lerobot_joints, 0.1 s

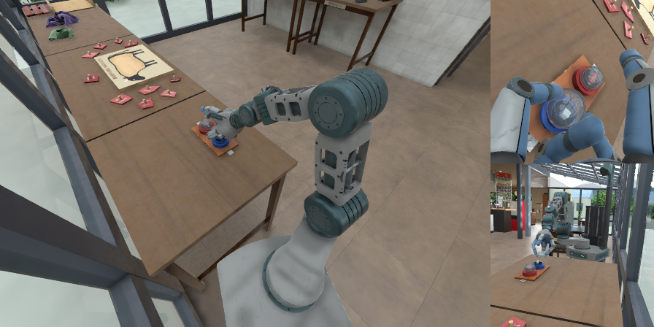R joints 52 -72 12 120 -10 2 81, 622 98 104, 60 40 -69, 55 -84 -1, 45, tips 0 -32 157, 93 0 158, 0 32 159, 24 0 98. Torso joints 487. Base. Camera 12 143 651, 59 -16 -79, -26 -96 0
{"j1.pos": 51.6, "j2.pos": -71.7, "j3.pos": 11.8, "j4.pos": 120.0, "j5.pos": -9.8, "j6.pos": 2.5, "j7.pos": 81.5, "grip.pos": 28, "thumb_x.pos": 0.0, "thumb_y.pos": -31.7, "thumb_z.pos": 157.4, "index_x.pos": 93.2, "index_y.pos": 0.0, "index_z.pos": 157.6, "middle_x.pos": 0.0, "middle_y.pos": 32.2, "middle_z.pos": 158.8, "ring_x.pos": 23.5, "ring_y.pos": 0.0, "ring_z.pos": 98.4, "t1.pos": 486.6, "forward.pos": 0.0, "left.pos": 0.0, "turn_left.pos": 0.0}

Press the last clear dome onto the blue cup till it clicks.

{"j1.pos": 52.3, "j2.pos": -69.7, "j3.pos": 16.3, "j4.pos": 119.6, "j5.pos": -11.5, "j6.pos": -1.4, "j7.pos": 78.9, "grip.pos": 19, "thumb_x.pos": 0.0, "thumb_y.pos": -19.1, "thumb_z.pos": 152.8, "index_x.pos": 93.1, "index_y.pos": 0.0, "index_z.pos": 157.6, "middle_x.pos": 0.0, "middle_y.pos": 14.3, "middle_z.pos": 151.8, "ring_x.pos": 23.4, "ring_y.pos": 0.0, "ring_z.pos": 99.0, "t1.pos": 486.6, "forward.pos": 0.0, "left.pos": 0.0, "turn_left.pos": 0.0}
